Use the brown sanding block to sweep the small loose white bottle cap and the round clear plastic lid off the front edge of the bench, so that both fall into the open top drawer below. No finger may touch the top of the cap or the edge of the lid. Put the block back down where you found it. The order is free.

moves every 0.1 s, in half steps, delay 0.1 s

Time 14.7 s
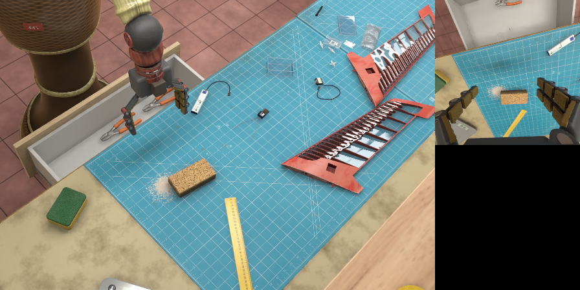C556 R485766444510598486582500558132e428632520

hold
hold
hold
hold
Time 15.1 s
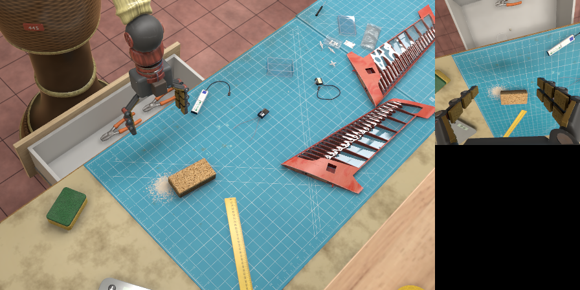C556 R486766444510599486582500558132e428632520

hold
hold
hold
hold
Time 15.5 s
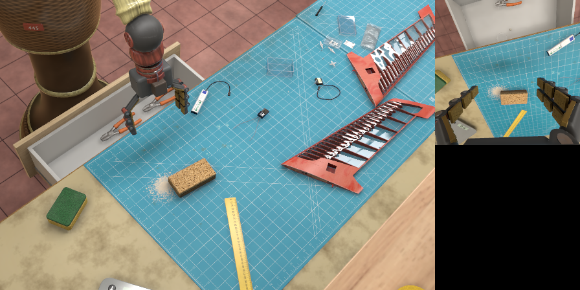C556 R486766444510599486582500558132e428632520

done
